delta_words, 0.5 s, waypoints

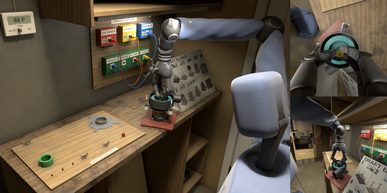R 104 508 1121, 0 100 -1, -52 0 85, 9, tips 0 -17 175, 15 11 177, -15 17 178. Base. Camera 654, 2 42 91, 100 -4 0

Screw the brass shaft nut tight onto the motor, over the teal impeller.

R right 3 away 3 tipaway 0 open 15t500492500i500511500m500505499 B500500500
